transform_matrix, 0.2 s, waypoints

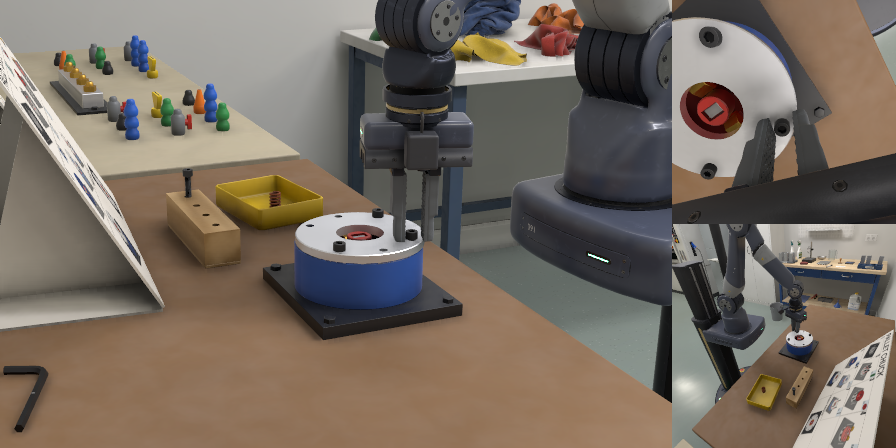R 412 50 948, 0 -1 -100, -90 43 0, 19. Base. Camera 1043 947 1329, -48 -81 -33, -86 51 0
matrix: -0.432 -0.902 -0.004 0.412 -0.902 0.432 -0.006 0.050 0.007 0.001 -1.000 0.948; gripper: 0.019
base: 0.000 0.000 0.000

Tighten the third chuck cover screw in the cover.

matrix: 0.025 -1.000 -0.002 0.412 -1.000 -0.025 0.001 0.049 -0.001 0.002 -1.000 0.947; gripper: 0.027
base: 0.000 0.000 -0.001
